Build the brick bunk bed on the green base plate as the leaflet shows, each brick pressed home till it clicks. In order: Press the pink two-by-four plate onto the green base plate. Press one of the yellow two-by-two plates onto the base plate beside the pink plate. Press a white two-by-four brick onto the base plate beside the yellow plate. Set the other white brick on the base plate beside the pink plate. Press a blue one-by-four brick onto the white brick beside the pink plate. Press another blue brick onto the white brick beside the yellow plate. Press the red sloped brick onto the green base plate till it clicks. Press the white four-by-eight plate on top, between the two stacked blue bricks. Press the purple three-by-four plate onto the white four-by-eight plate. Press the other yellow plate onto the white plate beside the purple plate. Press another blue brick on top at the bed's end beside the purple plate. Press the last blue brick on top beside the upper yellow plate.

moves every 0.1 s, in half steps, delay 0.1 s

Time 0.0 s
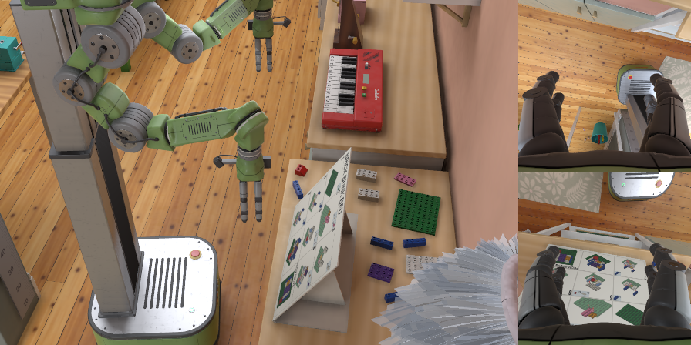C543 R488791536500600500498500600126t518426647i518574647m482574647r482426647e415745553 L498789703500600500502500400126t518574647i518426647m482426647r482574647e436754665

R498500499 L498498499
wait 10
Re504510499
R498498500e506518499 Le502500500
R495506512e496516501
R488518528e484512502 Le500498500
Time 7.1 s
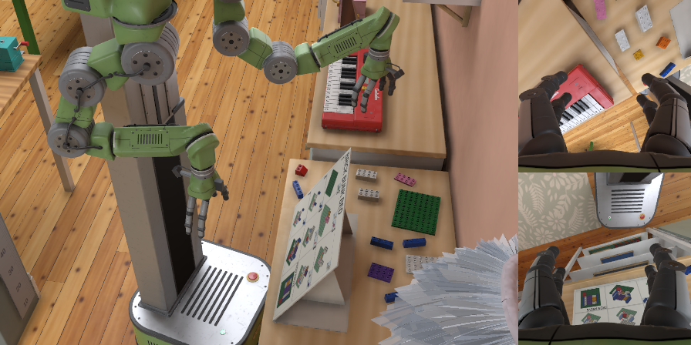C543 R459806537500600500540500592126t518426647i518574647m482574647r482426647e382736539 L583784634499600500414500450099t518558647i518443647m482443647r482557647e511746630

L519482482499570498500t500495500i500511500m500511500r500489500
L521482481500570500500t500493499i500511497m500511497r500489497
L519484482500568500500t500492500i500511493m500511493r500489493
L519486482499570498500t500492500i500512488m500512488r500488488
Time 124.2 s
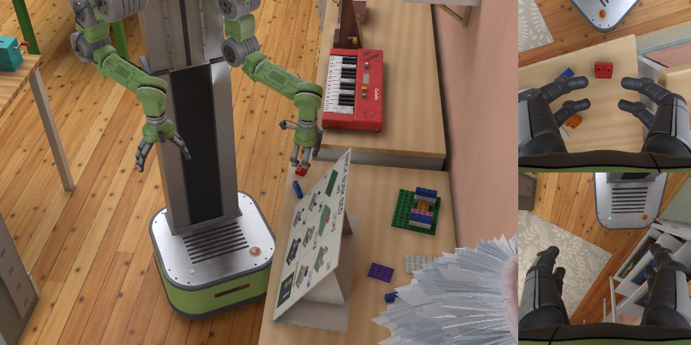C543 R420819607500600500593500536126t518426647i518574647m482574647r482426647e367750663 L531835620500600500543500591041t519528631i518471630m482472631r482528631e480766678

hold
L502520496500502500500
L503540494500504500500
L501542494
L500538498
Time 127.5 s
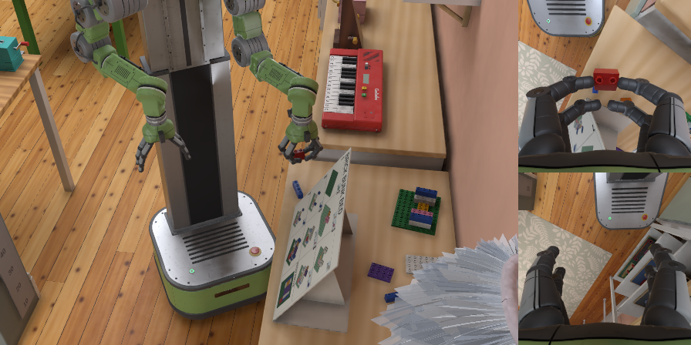C543 R420819607500600500593500536126t518426647i518574647m482574647r482426647e367750663 L525822609500600500594500534027t518523631i518480631m482489628r482511628e487765675

R500510500e500508500 L500510500t501495498e500516500
R500526500e500526500 L500526500i500508497m500499501r500501501e500532500
R500540500e500542500 L502540500i500507497m500498501e500544500
R500548500e500548500 L500548500t500496498r500502501e500548500
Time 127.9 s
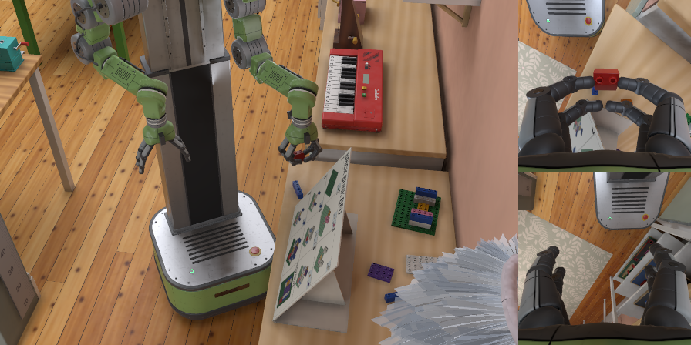C543 R419823607500600500593500536126t518426647i518574647m482574647r482426647e367755663 L525827609500600500594500534027t519523631i518480631m482490628r482510628e487771675

R500548500e500548500 L500550500t500497499i500505498m500497501r500503501e500548500
R502542500e500544500 L500542500m500497501r500503501e500546500
R502530500e500534500 L500530500i500504498e500534500
Li500505498
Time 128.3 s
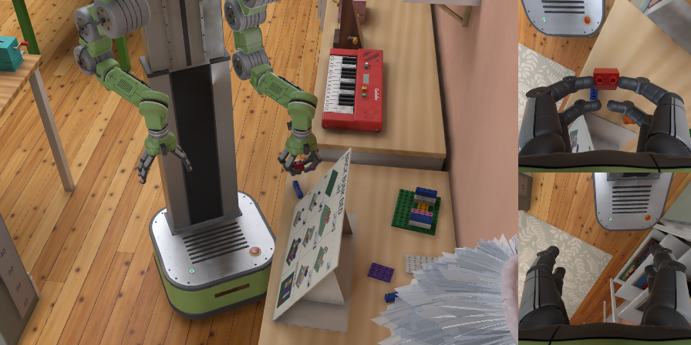C543 R420833607500600500593500536126t518426647i518574647m482574647r482426647e367765663 L525837609500600500594500534027t519523631i518480631m482487629r482513629e487781675

Lt499495498i500506498m500501500r500499500
Li500508497m500503499r500498499
R500502500 Lt500494497i500509496r500497498
Lr500497499
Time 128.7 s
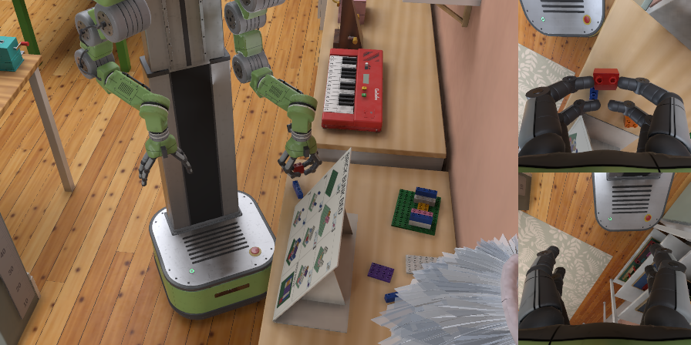C543 R420833607500600500593500536126t518426647i518574647m482574647r482426647e367765663 L525837609500600500594500534027t518523631i518480631m482488629r482512629e487781675

L504500498500502500500
L523498490500514500500t500495498i500508497r500499500
L546496478500530500500r500501501
L569496468500548500500i500507497m500499500
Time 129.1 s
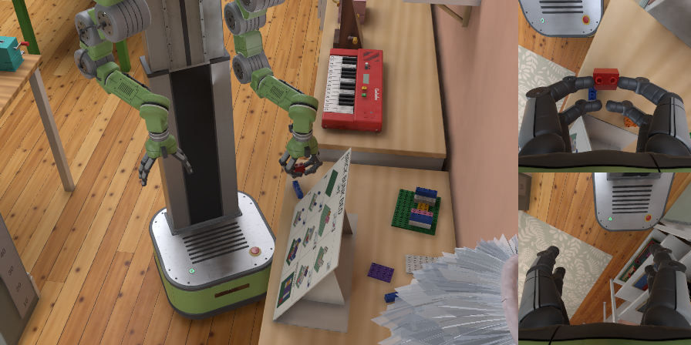C543 R420834607500600500593500536126t518426647i518574647m482574647r482426647e367765663 L529837607500600500596500527027t519523631i518480631m482489628r482510628e489781671

L582496462500562498500t500496498r500502501
L582494462500568498500t500497499i500506498m500498501r500503501
L576494463500570498500i500505498m500498501
L570496464500572498500m500498501
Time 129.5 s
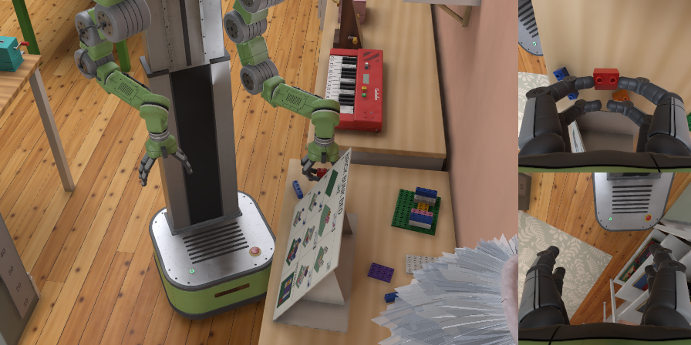C543 R420834607500600500593500536126t518426647i518574647m482574647r482426647e367765663 L548836598500600500597500474027t519523631i518480631m482488629r482512629e498781657

L566496466500572498500
L566496466498570500500t500496498i500506498m500500499r500499500
L564498466498570500500t500495498i500507497m500501499
L562496464500572498500m500502499r500498499
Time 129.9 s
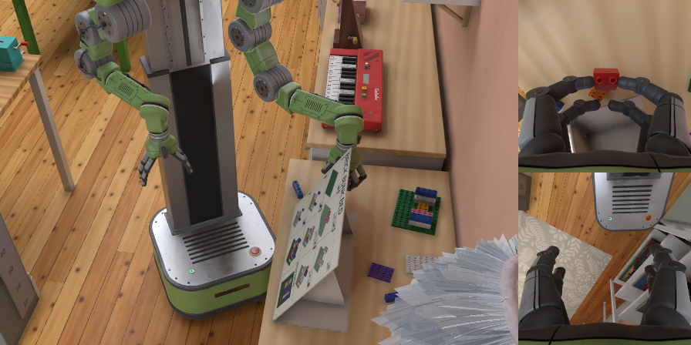C543 R420834607500600500593500536126t518426647i518574647m482574647r482426647e367765663 L562836590499600500569500428027t519523631i518480631m482487629r482512629e509779646

L564496464500572498500t500494498i500509497m500503499r500497499
L564496462498570498500
L564496460498570498500r500499499
L568496458498570500500t500495498i500508497m500499500
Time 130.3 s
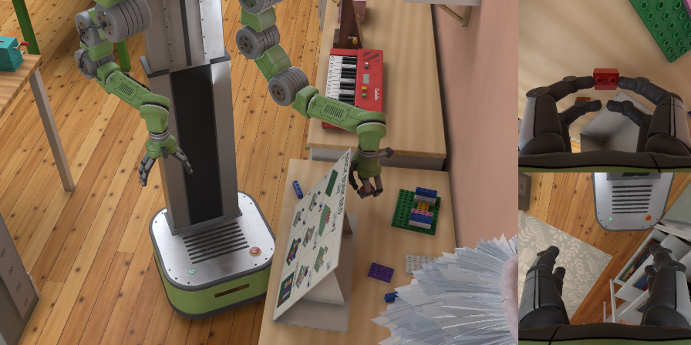C543 R420834607500600500593500536126t518426647i518574647m482574647r482426647e367765663 L577835582500600500522500402027t519523631i518480631m482490628r482510628e521774635

L571494455498568500500t500496498i500507497m500498501r500502501
L571494451498564498500i500506497r500503501
L567494450498554498500t500497498i500505498m500498501
L550494461498534498500m500498501r500502501
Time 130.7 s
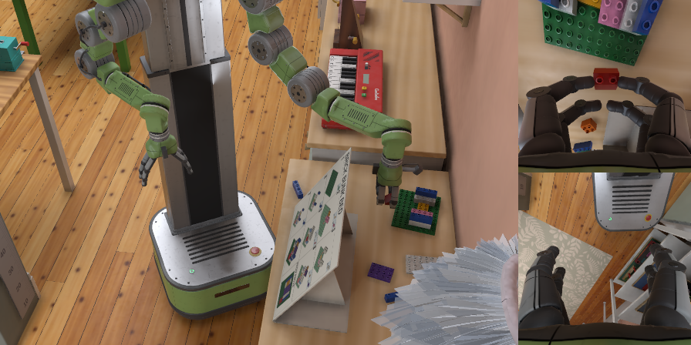C543 R420834607500600500593500536126t518426647i518574647m482574647r482426647e367765663 L592834571499600500475500403027t519523631i518480631m482488629r482512629e536765623

L533496475498516498500
L513498489t499496499i500506498m500501500r500499500
Lt499495498i500508497m500502499r500498499
L498498502t500494498m500503499r500497499
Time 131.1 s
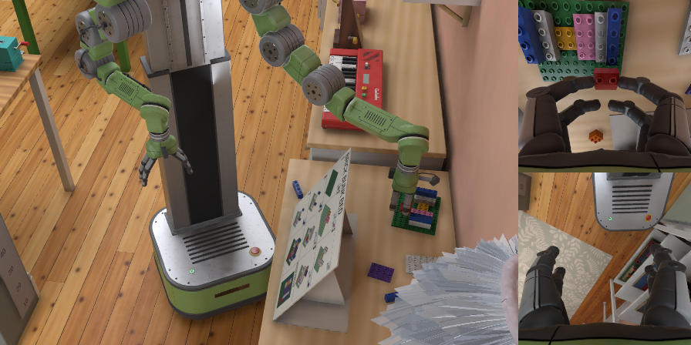C543 R420834607500600500593500536126t518426647i518574647m482574647r482426647e367765663 L597834568500600500468500405027t519523631i518480631m482487629r482513629e540761619

hold
Lt500495498
Li500507497m500499500r500501500
hold
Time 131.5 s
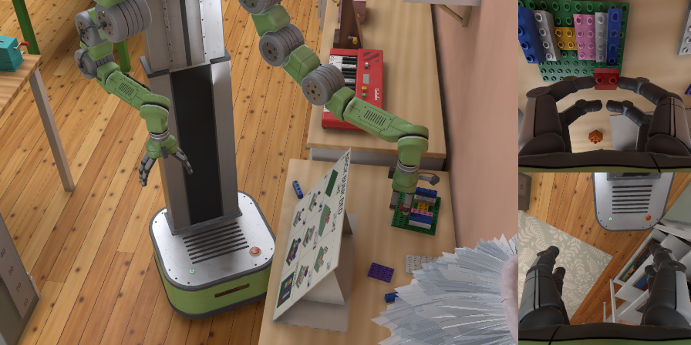C543 R420834607500600500593500536126t518426647i518574647m482574647r482426647e367765663 L597834568500600499468499405027t518523631i518480631m482490628r482510628e540761619

Lt500496499i500506498m500498501r500502501
Lt500497499i500505498m500498501r500502501
hold
Lr500502501
hold
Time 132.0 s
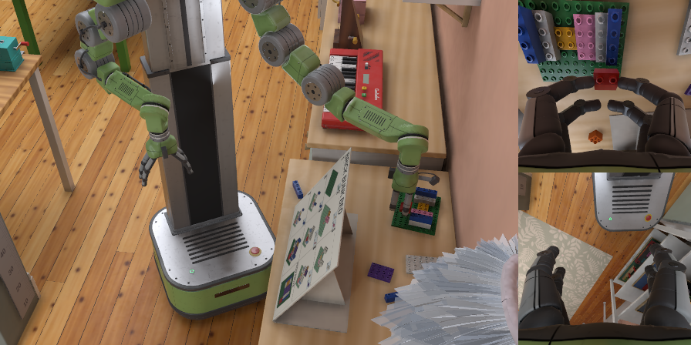C543 R420834607500600500593500536126t518426647i518574647m482574647r482426647e367765663 L597834568500600499468499405027t518523631i518480631m482487629r482513630e540761619

L498498502m500499500r500501500
L496498502r500500499
Lt500496498i500506497m500500499r500499499
L498498502t500495498i500507497m500502499r500498499
Lt500494498i500509496m500503499r500497499
Lt500493497m500504498r500496498
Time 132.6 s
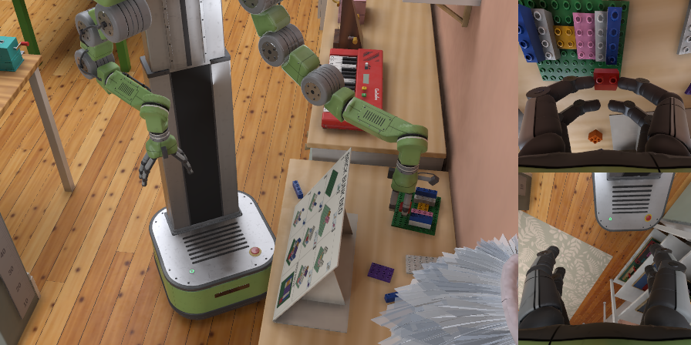C543 R420834607500600500593500536126t518426647i518574647m482574647r482426647e367765663 L596834568500600499468499405027t518523631i518480631m482487629r482512629e540761619

L498500502i500510496m500503499
L496502504498500496500t500494497i500509496m500501499r500499499
L496512504t500495498i500508497m500499501r500501501
L498524502t500496498i500507497m500498501r500502501
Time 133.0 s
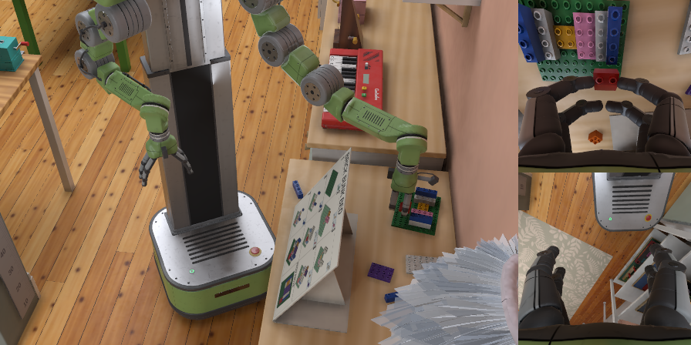C543 R420834607500600500593500536126t518426647i518574647m482574647r482426647e367765663 L596836568502600499468499405027t518522631i518480631m482490627r482510627e539763620

L500532502m500497501
L502530500t501497498i500506497m500497501r500503501
L502524500i500505498
L500518500t500497499r500502501
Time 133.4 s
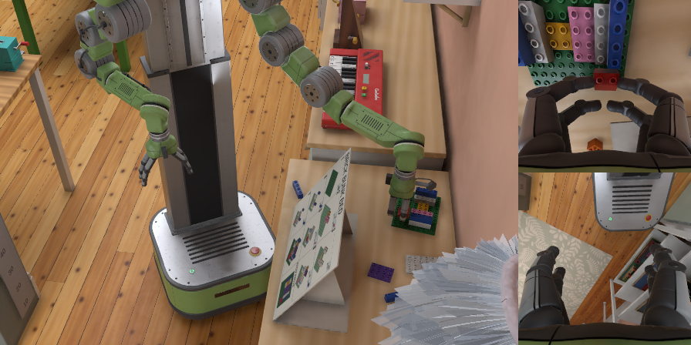C543 R420834607500600500593500536126t518426647i518574647m482574647r482426647e367765663 L596842568501600499468499405027t519523631i518480631m482487629r482512628e540763619

L502510500t500495498i500506497m500501500r500499500
L502504500t500494498i500508497m500503499r500498499
L500502502r500497499
L500502502
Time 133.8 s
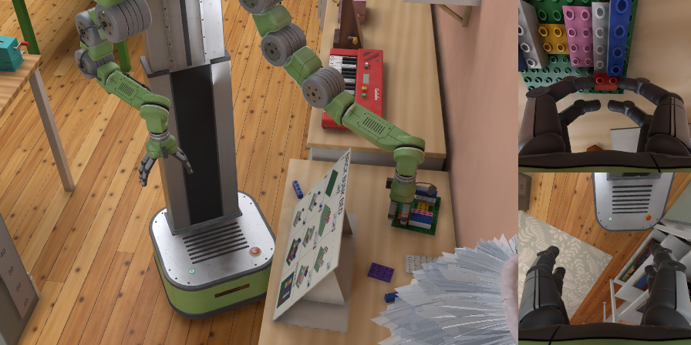C543 R420834607500600500593500536126t518426647i518574647m482574647r482426647e367765663 L597844568502600499468499405027t519523631i518480631m482488628r482512628e541763619

L500502502
L500502500m500499500r500501500
Lt500496498i500507497r500501501
L498500502m500498501r500502501
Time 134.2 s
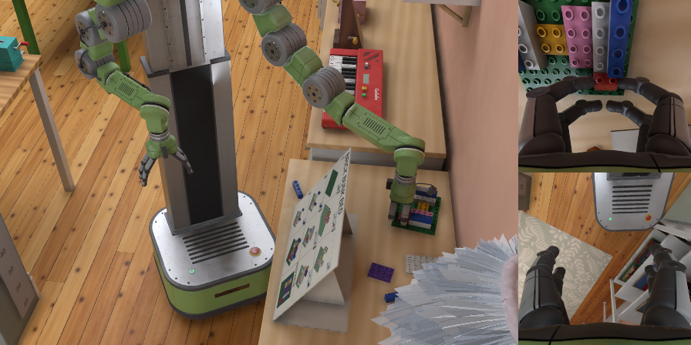C543 R420834607500600500593500536126t518426647i518574647m482574647r482426647e367765663 L597845568502600499468499405027t519523631i518480631m482489628r482511628e541763618

Li500506498
hold
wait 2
L498504502
L498508502i500507498
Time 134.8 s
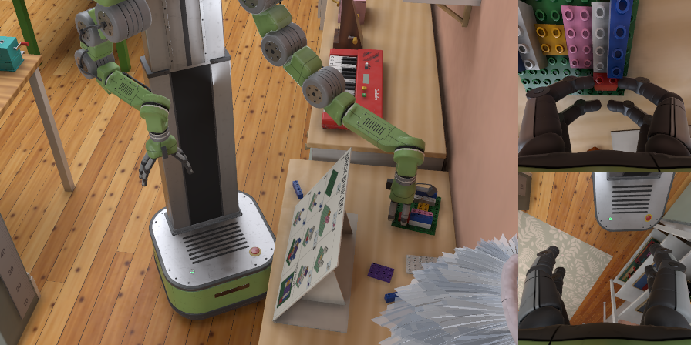C543 R420834607500600500593500536126t518426647i518574647m482574647r482426647e367765663 L597845568502600499468499405027t519523631i518480631m482488629r482512629e541763619

L498512502i500507497m500501500r500499500
L498516502t500495499i500509497m500502499r500498499
L498518502t500494499m500503499r500497499
L498516502i500509497
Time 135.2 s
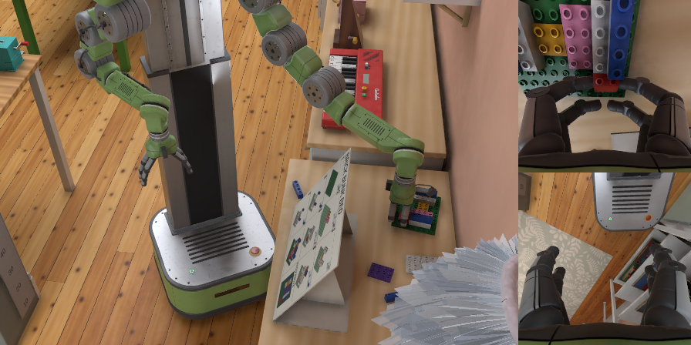C543 R420834607500600500593500536126t518426647i518574647m482574647r482426647e367765663 L597847568502600498468499405026t519523630i518480630m482489628r482511628e541763618

L498514502
hold
Lt500495499i500508498m500499500r500501500
hold
Lt500496499i500507498m500498500r500502500
Li500507499r500502501
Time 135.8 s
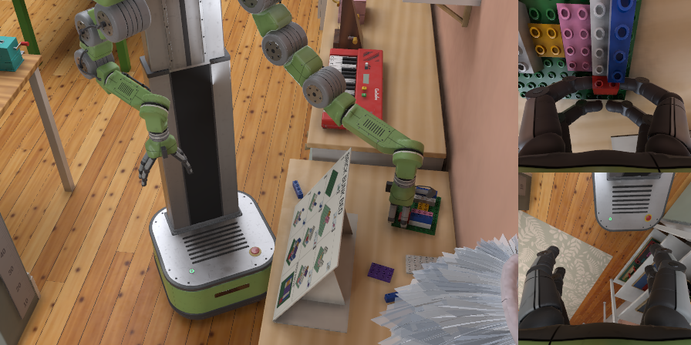C543 R420834607500600500593500536126t518426647i518574647m482574647r482426647e367765663 L597848568503600498468499405027t519522630i518480629m482489628r482511628e541763618

hold
Lt500495499i500509498m500501500r500499500
Lr500498499
L496504502
L496498502t500496499i500507498
Lt500499500i500503500r500501501
L498500502t500500499i500500499m500499500r500502501
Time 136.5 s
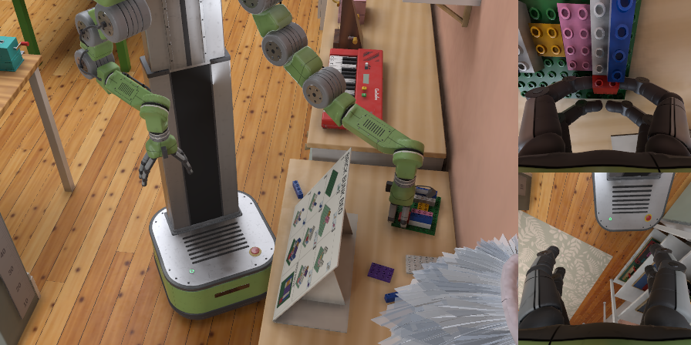C543 R420834607500600500593500536126t518426647i518574647m482574647r482426647e367765663 L597847568502600499468499405027t519523630i518479630m482490628r482510628e541763618

Lt500501499i500499500m500498500r500503501
Lt500502499i500498499m500497500r500503500
Lt500502500i500498500m500496500r500504500
Lt500506501i500494500m500491501r500508500
Lt500504501i500493501m500489502r500511502
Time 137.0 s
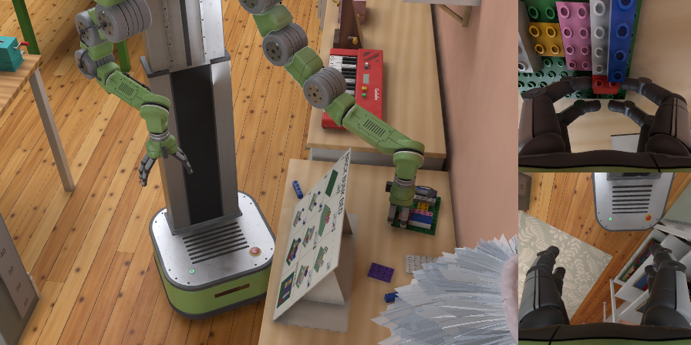C543 R420834607500600500593500536126t518426647i518574647m482574647r482426647e367765663 L597847568502600499468499405036t519527630i518475630m482484628r482516629e541763618

Lt500502502i500492501m500490502r500510502
Lt499504501i500499501m500493502r500507502
Lt499501500i500502501
hold
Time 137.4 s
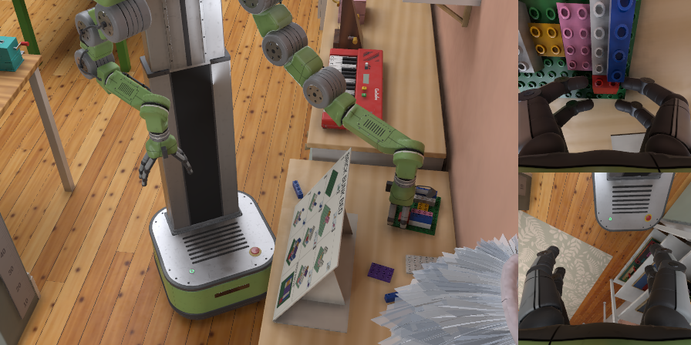C543 R420834607500600500593500536126t518426647i518574647m482574647r482426647e367765663 L597847568502600499468499405042t518530631i518472630m482476630r482524631e541763618

Lt500499500
Lr500501500
L498494502t500496500i500502500m500501499r500499499
L498470500502500502500i500501500m500499500r500501500
L500448500502502502500t500497500
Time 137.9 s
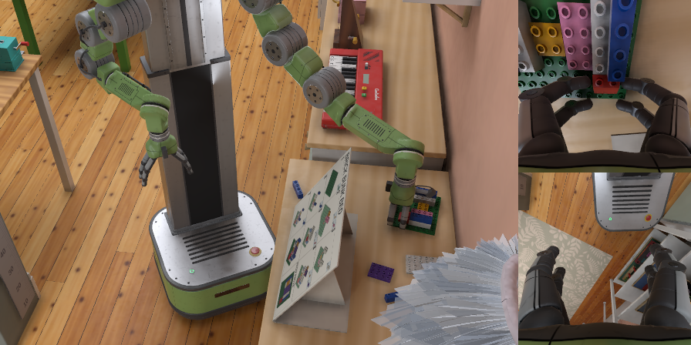C543 R420834607500600500593500536126t518426647i518574647m482574647r482426647e367765663 L597846568501600499468500405037t518527631i518475630m482475630r482525630e541763618

L502458498502502502500
L502484500
hold
hold
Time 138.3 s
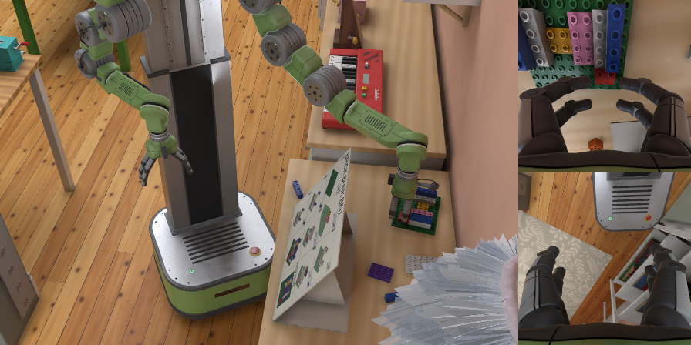C543 R420834607500600500593500536126t518426647i518574647m482574647r482426647e367765663 L597840567500600500467500405035t518525631i518475630m482474631r482526631e542761618

hold
Lt500495500i500505500m500505500r500495500
hold
Lm500505500r500495500
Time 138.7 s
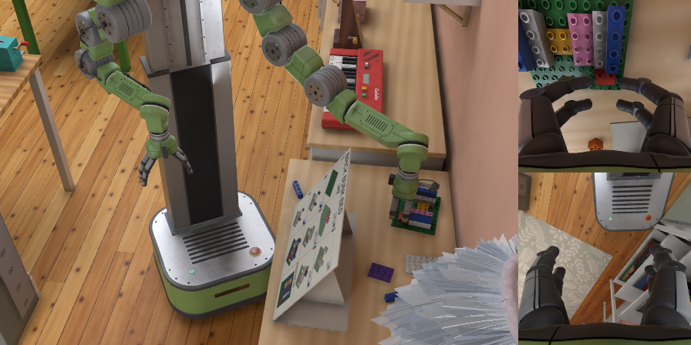C543 R420834607500600500593500536126t518426647i518574647m482574647r482426647e367765663 L598840567500600500467500405028t518522631i518478630m482477631r482523631e542761618

Lt500498500i500505500m500505500r500495500
Lt500498500i500505500m500505500r500495500
Lt500498500m500505500r500495500
Lt500497500i500505500m500505500r500495500
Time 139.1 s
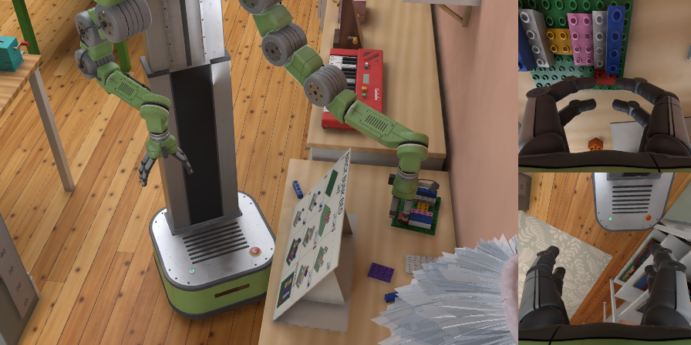C543 R420834607500600500593500536126t518426647i518574647m482574647r482426647e367765663 L598840567500600500467500405020t518519631i518483630m482483631r482517631e542761618

Lt500496500i500505500m500505500r500495500
Lt500496500i500505500m500505500r500495500
Lt500496500i500505500m500505500r500495500
Lt500496500i500505500m500505500r500495500
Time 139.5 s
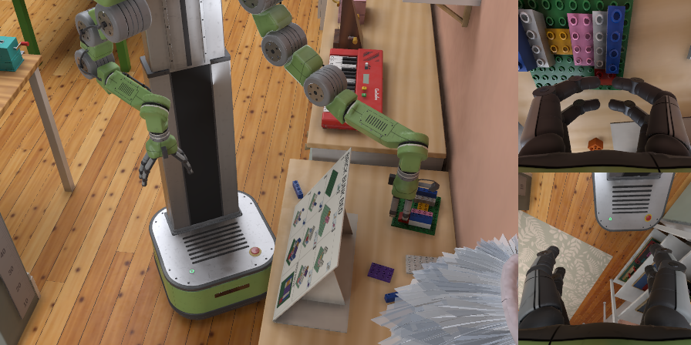C543 R420834607500600500593500536126t518426647i518574647m482574647r482426647e367765663 L598840567500600500467500405012t518516631i518488630m482488631r482512631e542761618

Lt500496500i500505500m500505500r500495500
Lt500496500i500505500m500505500r500495500
Lt500495500i500505500m500505500r500495500
Lt500495500
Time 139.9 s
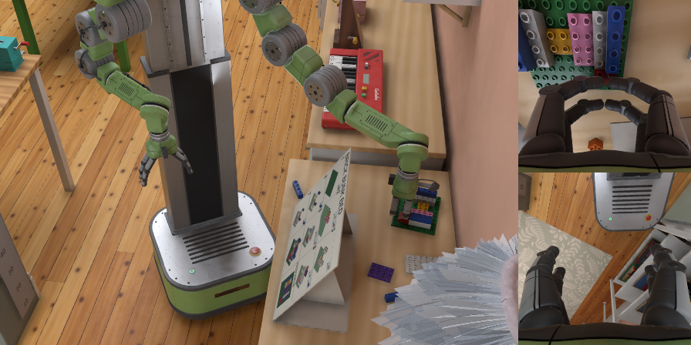C543 R420834607500600500593500536126t518426647i518574647m482574647r482426647e367765663 L598840567500600500467500405002t518511631i518493630m482493631r482507631e542761618

Lt500495499
L500504502t500499499r500497498
L500516502t500498498i500505498m500505497r500494497
L498524502
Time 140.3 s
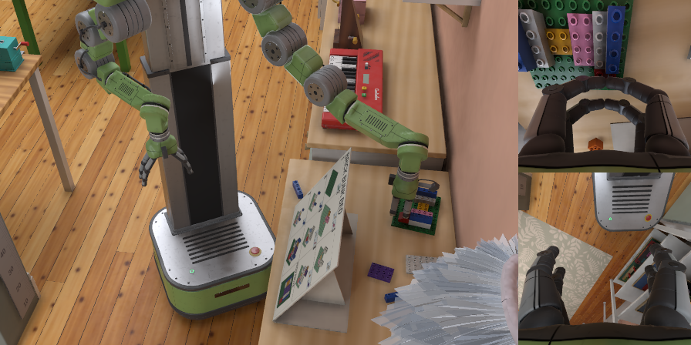C543 R420834607500600500593500536126t518426647i518574647m482574647r482426647e367765663 L598841567500600500467500405000t518508631i518495631m482494632r482506632e542761617

L498524502
L496528504t500491495i500514492m500516490r500485490
L496530504t500485490i500523483m500525480r500475480
L496532504t500481487i500527478m500530473r500471473
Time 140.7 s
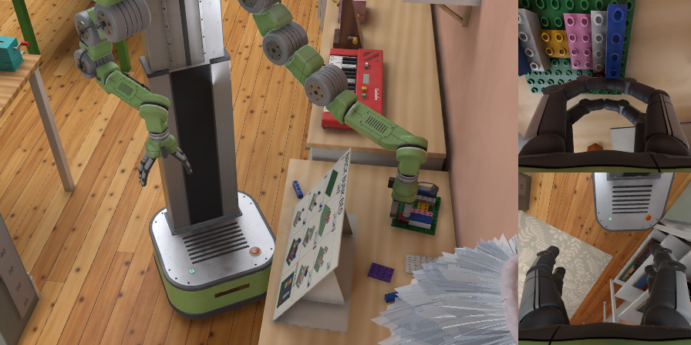C543 R419834607500600500593500536126t518426647i518574647m482574647r482426647e367765663 L598843567501600499467500405000t518507628i518496628m482494631r482505631e543761617

hold
L495530506m500529474
hold
Lr500471474
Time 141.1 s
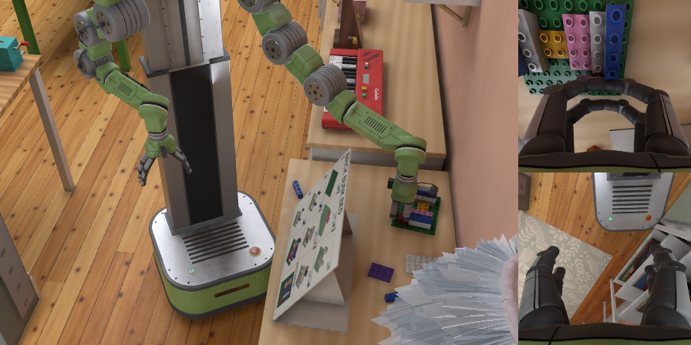C543 R419834607500600499593500536126t518426647i518574647m482574647r482426647e367765663 L598843567503600499468500405000t518506627i518496628m482495630r482505631e542761617

hold
hold
L495514506
L495502506
L497500506
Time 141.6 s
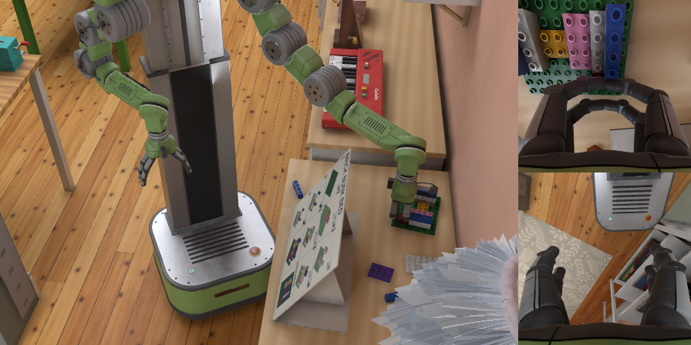C543 R420834607500600500593500536126t518426647i518574647m482574647r482426647e367765663 L598843567501600500467500405000t518506629i518496629m482495630r482505631e542761617

Li500527477
hold
hold
R498496502 L496498504
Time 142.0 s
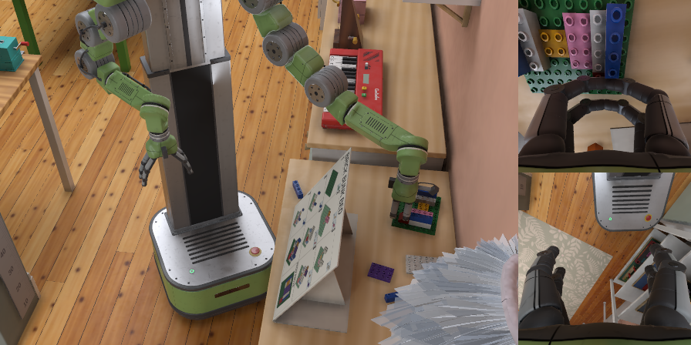C543 R420834607500600500593500536126t518426647i518574647m482574647r482426647e367765663 L598843567501600500467500406000t518506629i518496629m482495630r482505631e542761617

R498486500e502486502 L496488504e500486500
R500472500e502472500 L498472502e500470500
R500460502e500462500 L500458500t501482486e500460500
R498452502e500458500 L498448502e498460502
